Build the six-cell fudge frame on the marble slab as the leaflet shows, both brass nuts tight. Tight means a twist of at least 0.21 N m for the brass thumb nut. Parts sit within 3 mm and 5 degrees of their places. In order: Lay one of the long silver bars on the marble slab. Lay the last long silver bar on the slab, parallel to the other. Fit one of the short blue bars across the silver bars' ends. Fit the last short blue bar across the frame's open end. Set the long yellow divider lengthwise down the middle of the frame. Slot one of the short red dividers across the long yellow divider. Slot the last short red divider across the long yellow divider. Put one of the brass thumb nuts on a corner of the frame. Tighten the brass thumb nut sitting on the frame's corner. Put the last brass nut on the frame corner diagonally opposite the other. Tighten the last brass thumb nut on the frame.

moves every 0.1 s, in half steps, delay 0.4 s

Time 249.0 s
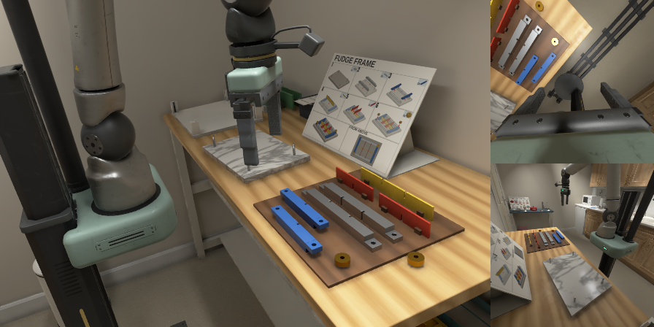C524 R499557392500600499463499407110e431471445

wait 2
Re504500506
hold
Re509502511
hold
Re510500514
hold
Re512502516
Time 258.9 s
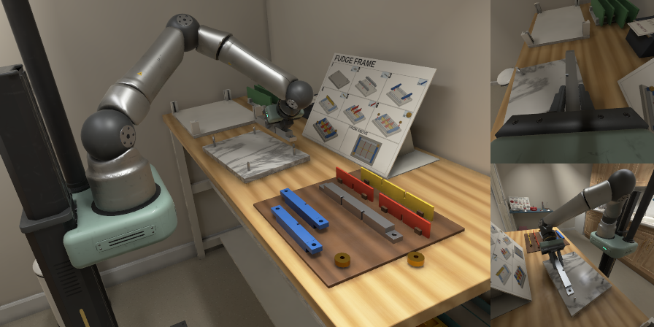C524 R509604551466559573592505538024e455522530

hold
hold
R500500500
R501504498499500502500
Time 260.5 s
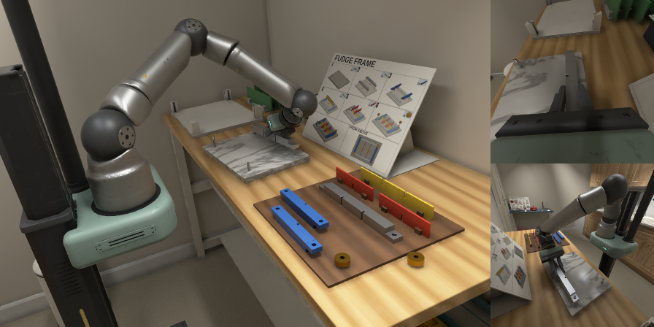C524 R508612553460559570589506546024e459526529

R504510501508500496500
R504508499506500496500
R504508499
R504508501503500499500e500512506
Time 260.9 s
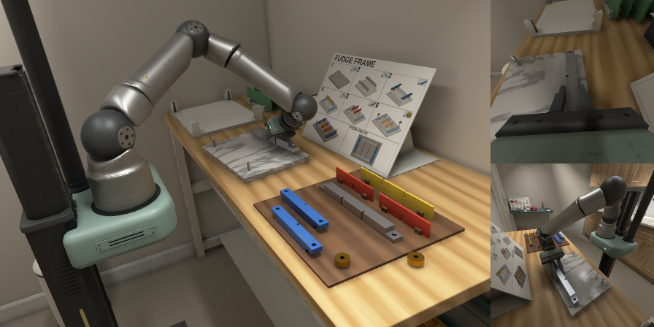C524 R508615553460558571589504546024e460527529

R504508501e500512506
Re499504502
hold
hold
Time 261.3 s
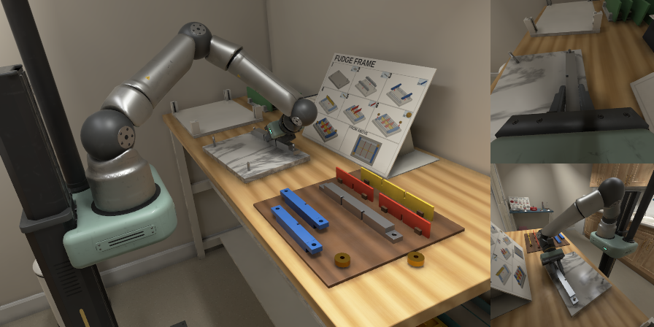C524 R508616553461555574589501546024e461529530

hold
R502500501500500500500
hold
hold
hold
R500498500
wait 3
R500500500500500500512
hold
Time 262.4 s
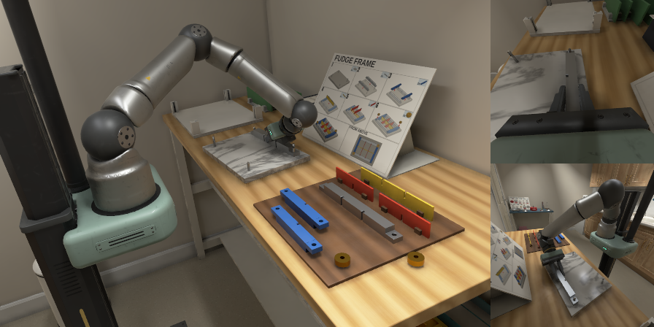C524 R508617553461555574589501546024e461530530

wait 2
R500498500
R502482501
R505462497498504499500
R512454481498520499500
R522458463500540500506e480452485
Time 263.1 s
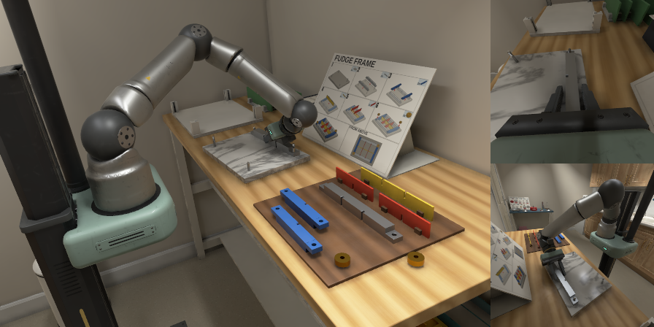C524 R508617553461555574589501546036e461529530

R532468447500556500500e478454484
R539480437500564500500e478456484
R541486431500566500500e480462485
R539490431498566499500e479466487
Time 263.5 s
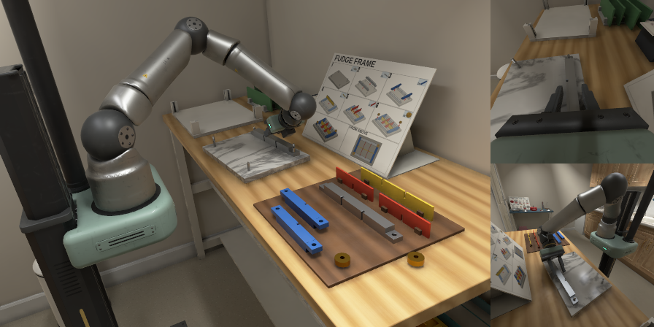C524 R509610552466556576592501540036e459523528

R539494431498566499500e476468490
R540496429500566500500e475474492
R539498424500566500500e473480498
R537496424498566499500e468482500
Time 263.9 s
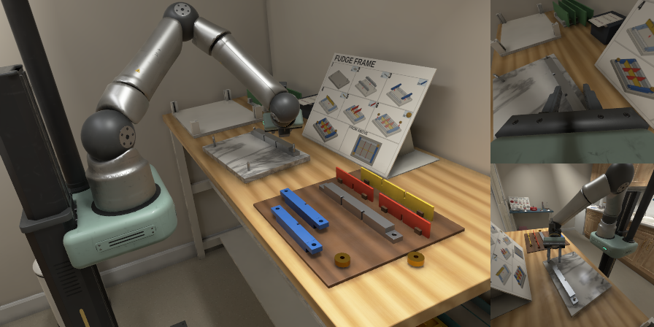C524 R517605538504556583600501494042e454514524

R537498424498568499500e467486504
R536498421500568500500e466492508
R535498419500568500500e467498512
R535498419498566499500e467504517
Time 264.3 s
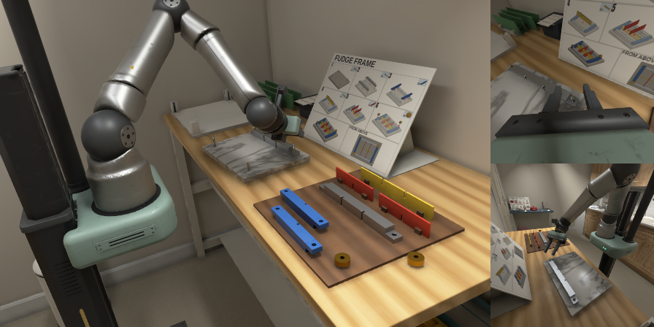C524 R525603521544556570584501446042e449508523

R532498420497566501500e467512523
R528500419499568502500e462536540
R528498421500568500500e464560553
R528498421498568499500e476566549
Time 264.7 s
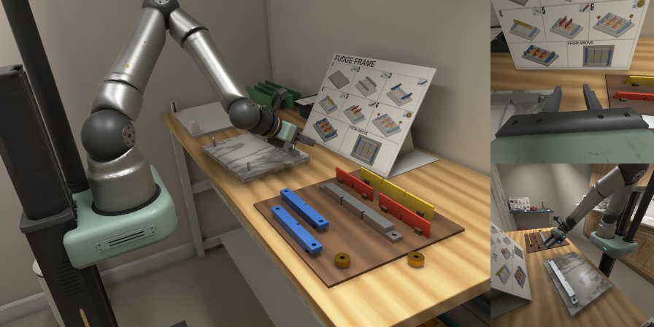C524 R532603503573556538546501411042e442506524

R527498418498568499500e493556534
R525500418498566499500e515538518
R524502419497566501500e541514496
R522506419497568501500
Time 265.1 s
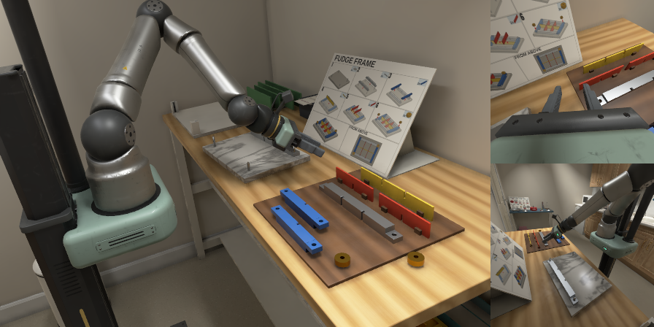C524 R538603484582558498496501400042e436513532

R520508418500568500500e584474454
R517514421500566500500e599466435
R517518428499556502500e599478433
R513524441499546502500e587492440
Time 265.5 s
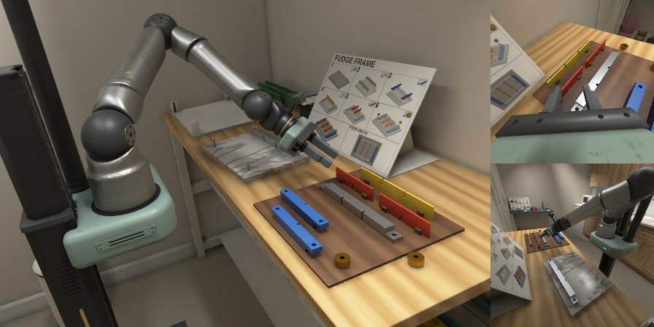C524 R543603466569558457447501415042e439520535

R509532461500530500500e565504456
R505534477500514500500e542512476
R504526489e525510487
R502516494e513504494
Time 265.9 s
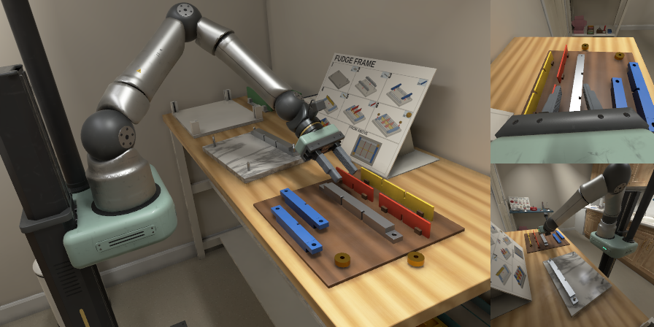C524 R546606448541558430414500450042e459515522

Re505502497
R500502500
hold
hold
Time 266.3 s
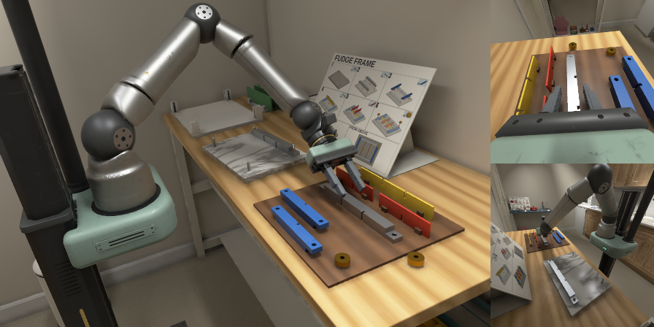C524 R548612442530558424407500463042e470517515

R502512494
R506524487
R507528485
R504522489
R502516492
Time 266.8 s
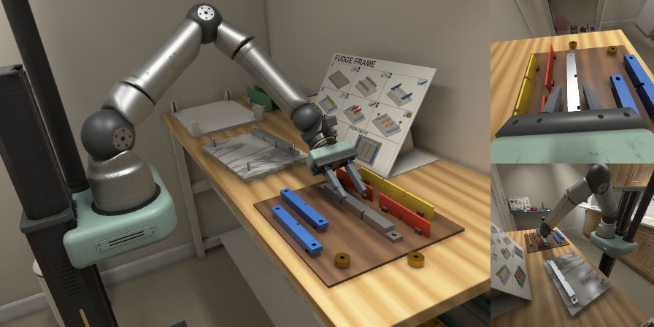C524 R548613442530558424407500463042e471517515

R503510497
hold
R500502500498500499460
R500500500498500499460
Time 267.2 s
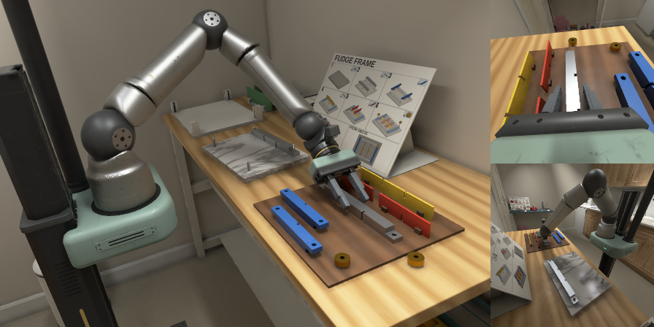C524 R549619439530558424407500463042e474522515

R500500500500500500460
R500500500500500500490
R500496500500500500490
R500478500500500500490
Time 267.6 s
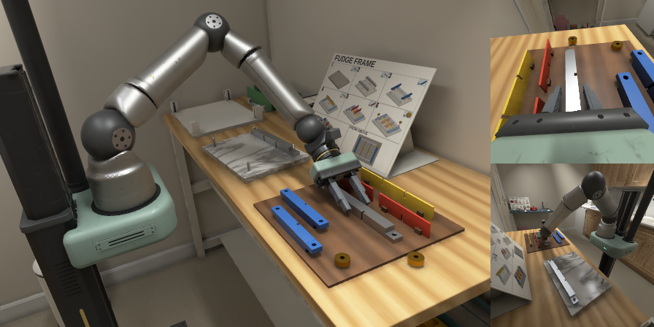C524 R549620439530558424407500463042e475523516

R499454502500498500500
R499436516500484500500
R498428537500468500500
R497442562498450499500
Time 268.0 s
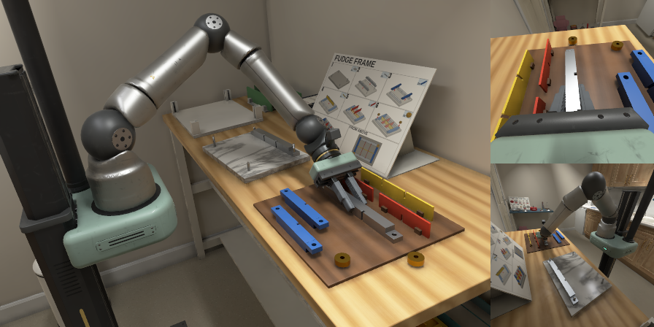C524 R549620439530558424407500463024e474523516

R494464578498436499500
R489480587498432499500
R484486587498432499500e393648617
R482488589496430499500
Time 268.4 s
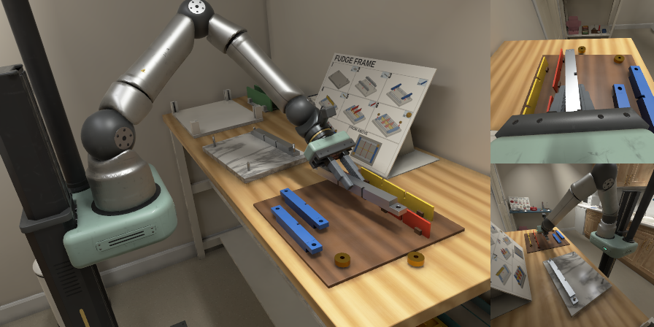C524 R549606444544558431415500447024e466513516

R480490588497428497500
R472494588499428497500
R466498586499428497500
R458498583499426497500e501536504
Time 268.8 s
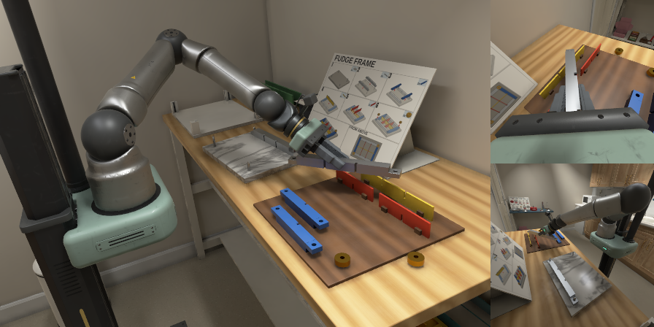C524 R547602464572558462454499411024e443532539

R452500583500426500500e512522502
R445500579500428500500e522510497
R438498575501428498500e530506493
R429500570501428498500e533486490
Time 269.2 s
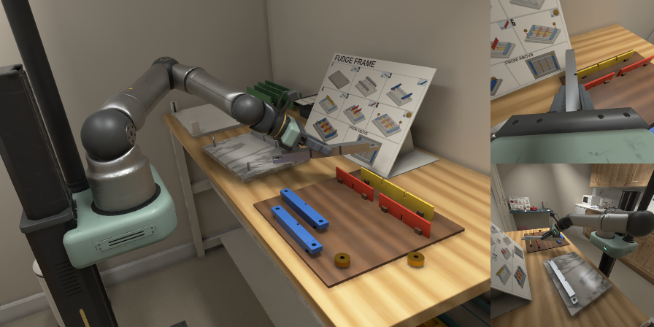C524 R539601486582556512516497401024e433553547

R423500568501428498500e532450485
R418498566503428499500e530422480
R413500562503430499500e523416476
R408500558503430499500e514418475
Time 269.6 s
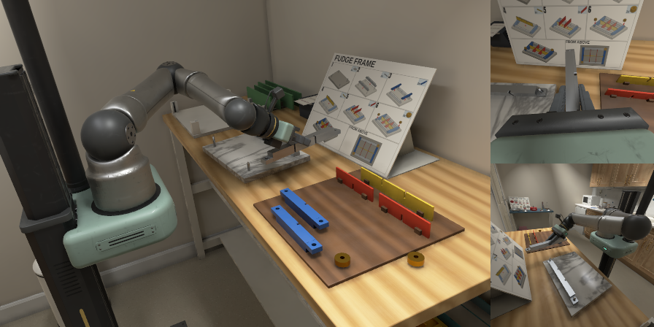C524 R525601504563557553566497425024e437554546

R402500555501430498500e507422471
R400500550501430498500e499426472
R398502549503430499500e492430472
R406504543503436499500e490436472
